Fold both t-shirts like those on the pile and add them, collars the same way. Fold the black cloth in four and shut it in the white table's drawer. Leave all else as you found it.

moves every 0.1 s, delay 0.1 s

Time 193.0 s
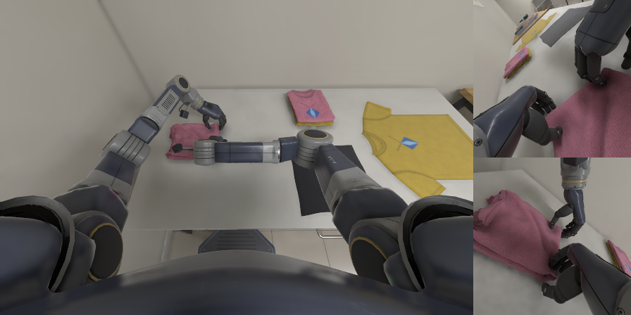C560 R475651336499600501509499600031t515524624i521570626m504569626r488569622l472571609e552598309 L472651374500600500400500499033t515478625i521429626m504431626r487430621l473429609e423597305 E500560

R501503500t500504500i500493499m500494499r500494500l500495500 L498502499t500493500i500506500m500506500r500504500l500505500
R501502500i500494500m500495500r500494500l500495500 Lt500495500i500506500m500506500r500504500l500505500
R501502500t500504500m500496500r500494500l500495500 L499501499t500495500i500506500m500505500r500504500l500505500
Rt500504500i500494500m500495500r500494500l500495500 L498502499t500493499i500507499m500506499r500505500l500505500
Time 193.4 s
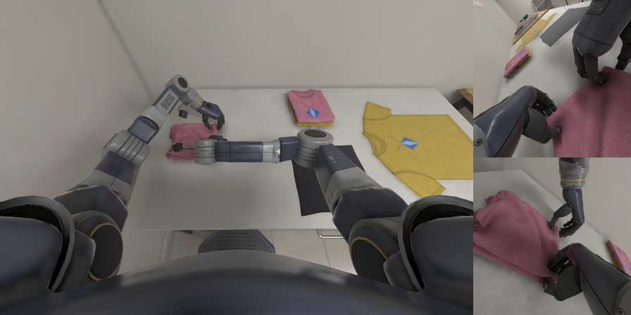C560 R475651337499600501509499600023t515527624i521566626m504564625r488563622l472566609e552598309 L471651374500600500400500500025t515475625i521435626m504436626r487434621l473434609e423597305 E500560

Rt500504500i500493499m500495500r500494500l500495500 L498503499i500507499m500506499r500504500l500504500
R500502499t500504500i500493499m500495500r500494499l500496500 L498503498t500493500i500506500m500506500r500505500l500504500
R500503500t500505500i500498499m500495500r500494499l500495500 L498502498t500499500i500505500m500505500r500505500l500504500
Rt500505500m500495500r500494500l500495500 L498503499i500505500m500506500r500505500l500504500
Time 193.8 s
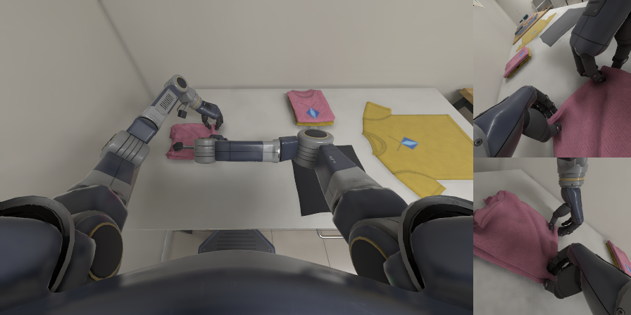C560 R475651337499600501509499600013t515532625i521561626m504558626r488555621l472559609e552598309 L470651374500600500400500500015t515472625i521441626m504443626r487441621l472440609e423597304 E500560

R501502499t500505500m500494500l500495500 L498503499i500507499m500506499r500505500l500505500
Rt500506499m500494499r500495500l501495500 Li500507499m500507499r500505500l500505500
R500502499t500507500i500501501m500493499r500496500l501495500 L498503499i500507499m500507499r500505500l500505500
Rm500498499l500495500 Li500507499m501507499r500505500l500505500
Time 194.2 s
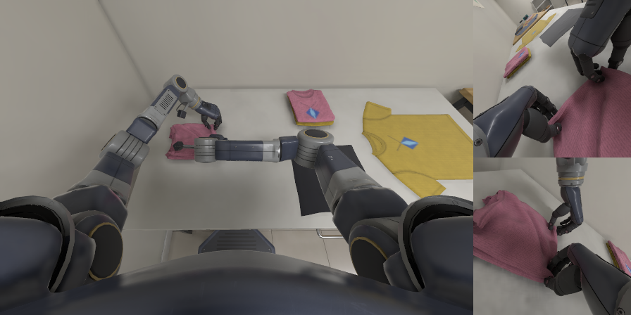C560 R475651338499600501509499600009t515535625i521562625m504555627r487549622l472554609e552598309 L470651374500600500400500500012t515473625i521446626m503447626r487446622l472445609e423597304 E500560

Rt500507499i500501500l500496500 Li500507499m501506499r500505500l500505500
Rt500510499 Lt500489498m501504498r500505500
L498504499t502475493i499511495m501508496
Rt501509497i500497499m500495498r500505500l500505500 Lt504463486i498517492m501511494
